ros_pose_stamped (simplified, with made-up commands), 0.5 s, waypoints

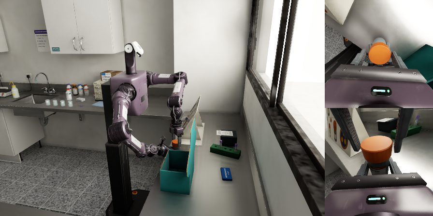R 389 -110 41, 66 70 -29, 73 -69 0, 54. L 385 -111 98, 0 0 -100, 59 -81 0, 74. Base. Camera 637 -1452 837, -23 91 -34, 97 24 -3
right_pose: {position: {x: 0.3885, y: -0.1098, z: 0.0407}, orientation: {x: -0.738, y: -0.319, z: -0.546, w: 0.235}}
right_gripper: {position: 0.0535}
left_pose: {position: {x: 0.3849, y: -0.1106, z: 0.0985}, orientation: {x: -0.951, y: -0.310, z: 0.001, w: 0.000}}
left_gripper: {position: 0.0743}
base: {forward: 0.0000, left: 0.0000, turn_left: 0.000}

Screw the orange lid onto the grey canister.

right_pose: {position: {x: 0.3888, y: -0.1088, z: 0.0401}, orientation: {x: -0.738, y: -0.321, z: -0.544, w: 0.237}}
right_gripper: {position: 0.0441}
left_pose: {position: {x: 0.3848, y: -0.1117, z: 0.0990}, orientation: {x: -0.952, y: -0.308, z: 0.001, w: 0.000}}
left_gripper: {position: 0.0289}
base: {forward: 0.0000, left: -0.0002, turn_left: 0.000}
